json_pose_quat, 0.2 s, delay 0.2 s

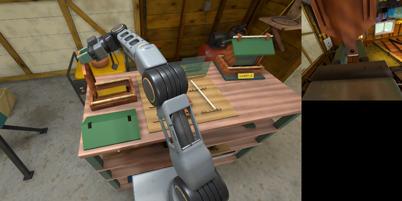R 590 323 1119, -8 94 -34, -100 -9 -1, 30. Base. Head -12 48. Camera 17 150 1427, 65 -14 -74, -21 -98 0
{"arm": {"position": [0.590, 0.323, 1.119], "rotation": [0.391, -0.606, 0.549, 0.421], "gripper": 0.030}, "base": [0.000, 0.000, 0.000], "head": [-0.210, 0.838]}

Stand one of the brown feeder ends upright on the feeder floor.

{"arm": {"position": [0.592, 0.323, 1.093], "rotation": [0.392, -0.600, 0.553, 0.424], "gripper": 0.001}}
